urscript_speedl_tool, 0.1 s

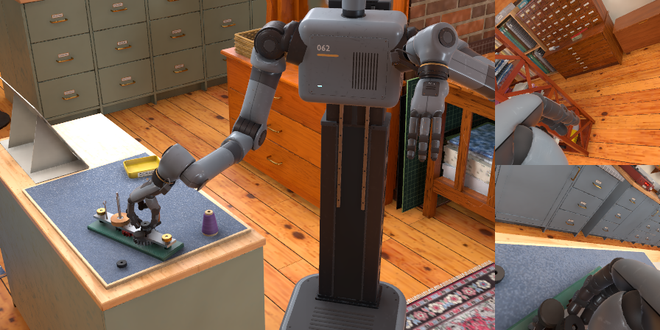R -315 1012 1652, 1 100 -1, -97 1 24, 26, tips 18 26 124, 25 68 125, 6 68 124, -13 41 59. L 353 651 1368, 1 100 0, 28 0 96, 96, tips 17 13 122, 29 -106 123, 6 -107 125, -18 -107 121. Base. Camera 1094, -1 45 89, 100 3 0

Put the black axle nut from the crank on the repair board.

speedl(in_tool([0.007, 0.009, -0.002, 0.01, 0.04, 2.23]), a=5) # right
rq_move(195) # right
set_thumb([-0.013, 0.039, 0.001]) # right
set_index([0.002, -0.026, 0.002]) # right
set_middle([0.000, -0.026, 0.001]) # right
set_ring([0.000, 0.000, 0.069]) # right
speedl(in_tool([0.000, 0.000, 0.000, 0.00, 0.00, 0.00]), a=5) # left
rq_move(0) # left
set_thumb([0.000, 0.000, 0.000]) # left
set_index([0.000, 0.000, 0.000]) # left
set_middle([0.000, 0.000, 0.000]) # left
set_ring([0.000, 0.000, 0.000]) # left
set_base([0.000, 0.000, 0.00])
